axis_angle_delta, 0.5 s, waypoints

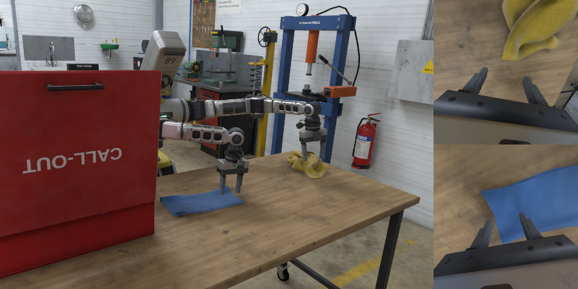R 498 105 32, -1 -4 -100, -12 -99 4, 58. L 511 546 105, 16 6 -98, 32 94 11, 76. Base. Camera 1470 -650 573, -78 55 -28, 56 83 5

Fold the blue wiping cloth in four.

right position: -0.1 -0.1 -2.1
left position: 0.0 0.0 0.0
base: 0.0 0.0 0.0
